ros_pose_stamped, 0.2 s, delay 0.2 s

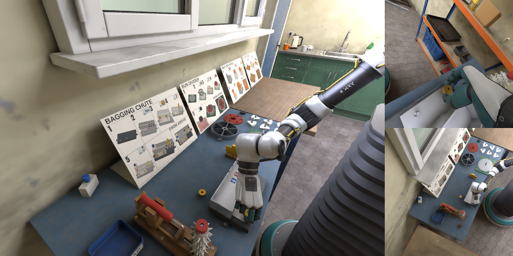R 429 -314 50, -1 0 -100, 72 69 -1, 19, tips 15 33 124, 24 66 125, 5 67 125, -10 40 60, -21 40 55. Base. Camera 798 -218 586, -59 -59 -55, -73 69 4
pose: {position: {x: 0.4287, y: -0.3143, z: 0.0496}, orientation: {x: -0.394, y: -0.919, z: 0.004, w: 0.004}}
gripper: {position: 0.0187}
thumb: {thumb_x: 0.0151, thumb_y: 0.0325, thumb_z: 0.1235}
index: {index_x: 0.0241, index_y: 0.0659, index_z: 0.1249}
middle: {middle_x: 0.0053, middle_y: 0.0666, middle_z: 0.1248}
ring: {ring_x: -0.0098, ring_y: 0.0402, ring_z: 0.0601}
little: {little_x: -0.0211, little_y: 0.0401, little_z: 0.0545}
base: {forward: 0.0000, left: 0.0000, turn_left: 0.000}

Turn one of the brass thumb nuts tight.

pose: {position: {x: 0.4287, y: -0.3132, z: 0.0503}, orientation: {x: -0.730, y: -0.684, z: 0.002, w: -0.001}}
gripper: {position: 0.0036}
thumb: {thumb_x: 0.0168, thumb_y: 0.0506, thumb_z: 0.1170}
index: {index_x: 0.0223, index_y: 0.0554, index_z: 0.1220}
middle: {middle_x: 0.0055, middle_y: 0.0565, middle_z: 0.1212}
ring: {ring_x: -0.0098, ring_y: 0.0407, ring_z: 0.0575}
little: {little_x: -0.0213, little_y: 0.0412, little_z: 0.0514}
base: {forward: 0.0000, left: 0.0001, turn_left: 0.000}
